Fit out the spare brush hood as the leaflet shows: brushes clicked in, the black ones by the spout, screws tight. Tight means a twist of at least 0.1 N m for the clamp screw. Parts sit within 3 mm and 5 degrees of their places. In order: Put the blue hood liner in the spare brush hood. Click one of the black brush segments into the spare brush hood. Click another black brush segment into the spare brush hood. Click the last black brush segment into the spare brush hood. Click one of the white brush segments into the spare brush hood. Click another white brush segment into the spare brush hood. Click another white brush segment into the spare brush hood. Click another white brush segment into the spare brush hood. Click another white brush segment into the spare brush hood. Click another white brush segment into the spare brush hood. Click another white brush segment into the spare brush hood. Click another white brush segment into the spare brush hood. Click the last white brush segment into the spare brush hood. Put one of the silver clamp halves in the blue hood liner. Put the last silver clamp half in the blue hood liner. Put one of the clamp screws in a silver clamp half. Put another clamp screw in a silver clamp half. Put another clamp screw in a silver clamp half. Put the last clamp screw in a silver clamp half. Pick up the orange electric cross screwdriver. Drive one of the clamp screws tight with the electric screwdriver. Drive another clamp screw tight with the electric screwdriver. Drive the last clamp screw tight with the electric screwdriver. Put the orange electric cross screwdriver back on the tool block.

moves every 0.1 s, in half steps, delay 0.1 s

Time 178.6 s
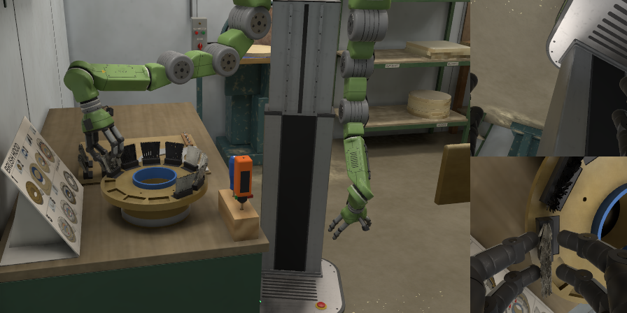C522 R411646606529595491591469472017t518483646i518516647m482515646r482483646e457586654 L620747682505585553407523472126t518574647i518426647m482426647r482574647e615634698

R498484505
R494470507
R489456514500498500500
R480450533499494503500
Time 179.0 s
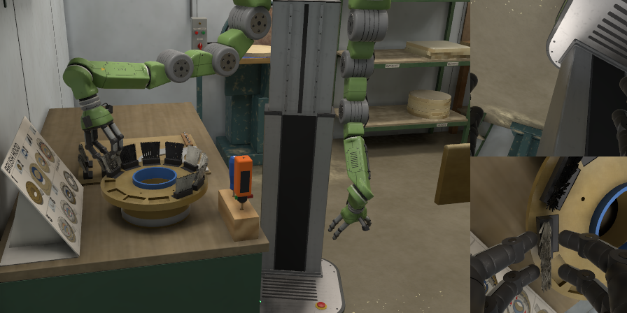C522 R410642606529595491591470472018t518483647i518517647m482517646r482483647e457584654 L620747682505585553407523472126t518574647i518426647m482426647r482574647e615634698

R468452551499488507500
R458464573498484510500
R447480592499482512500
R439500604499478513500
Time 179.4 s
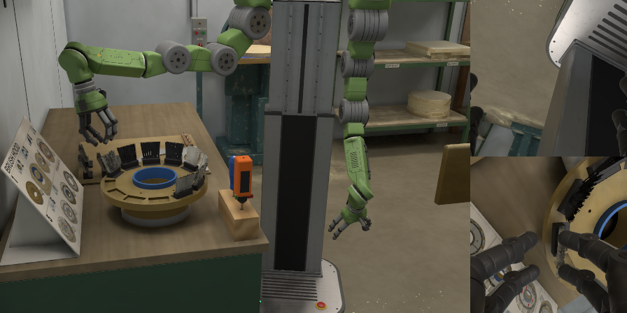C522 R403633616525596491594473480018t518483647i518517647m482517646r482483647e454578659 L620747682505585553407523472126t518574647i518426647m482426647r482574647e615634698

R433514611500476515500
R433526615501474517500
R435534614503474516500
R436540612503476516500
